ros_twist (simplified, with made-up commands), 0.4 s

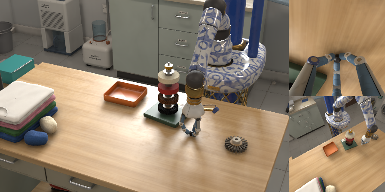R 576 54 17, -1 -1 -100, 98 -22 0, 15, tips 0 -14 147, 13 7 147, -15 8 146. Base. Camera 2023 522 1105, -77 -37 -52, -42 91 -2

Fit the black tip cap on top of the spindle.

twist: {linear: {x: 0.000, y: -0.001, z: 0.013}, angular: {x: 0.00, y: 0.00, z: 0.00}}
gripper: {position: 0.000}
thumb: {thumb_x: 0.000, thumb_y: 0.008, thumb_z: -0.004}
index: {index_x: -0.010, index_y: -0.002, index_z: -0.003}
middle: {middle_x: 0.009, middle_y: -0.004, middle_z: -0.003}
cmd_vel: {linear: {x: 0.000, y: 0.000}, angular: {z: 0.000}}
